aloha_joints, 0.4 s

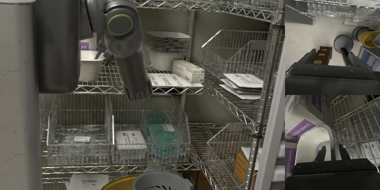R joints 34 19 91 36 -80 26, 684 -224 1085, 63 35 -70, -5 -88 -48, 44. L joints 6 144 136 138 -60 30, 311 320 1286, 0 0 -100, 0 -100 0, 110. Torso joints 843. Camera -743 -169 1408, 93 -16 -32, -15 -99 6
[0.111, 2.520, 2.369, 2.407, -1.042, 0.531, 1.00, 0.597, 0.338, 1.592, 0.632, -1.399, 0.454, 0.40, 0.843]

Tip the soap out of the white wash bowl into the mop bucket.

[0.111, 2.520, 2.369, 2.407, -1.041, 0.531, 1.00, 0.595, 0.336, 1.595, 0.623, -1.399, 0.462, 0.06, 0.843]
